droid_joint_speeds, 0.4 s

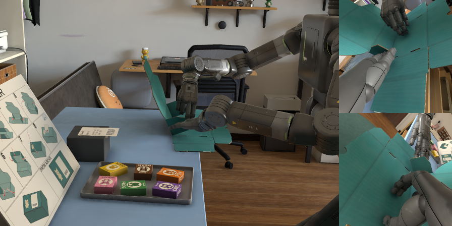R joints 56 27 -60 86 79 -66 -48, 484 -44 878, 13 1 -99, 0 100 1, 47, tips 15 14 124, 23 75 125, 6 78 125, -10 40 66, -22 39 60. L joints 28 48 -33 96 86 -53 -44, 465 198 860, 13 -21 -97, -48 84 -24, 29, tips 56 -104 74, 25 -141 100, 4 -154 102, -18 -144 98, -40 -123 85. Torso joints 324. Base. Camera 517 1486 1341, 2 -96 -27, -100 -3 3

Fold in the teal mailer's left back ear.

[0.00, 0.00, 0.00, -0.01, 0.00, 0.00, 0.00, 0.51, 0.002, 0.003, -0.001, 0.002, 0.004, 0.000, 0.000, 0.000, 0.000, 0.000, 0.000, 0.000, 0.000, 0.000, 0.000, -0.05, -0.21, -0.18, 0.48, -1.23, 0.02, 1.44, 0.72, 0.000, 0.000, 0.000, -0.001, 0.006, 0.008, -0.001, 0.003, 0.004, 0.000, 0.000, 0.000, 0.000, 0.000, 0.000, 0.000, 0.000, 0.000, 0.000]
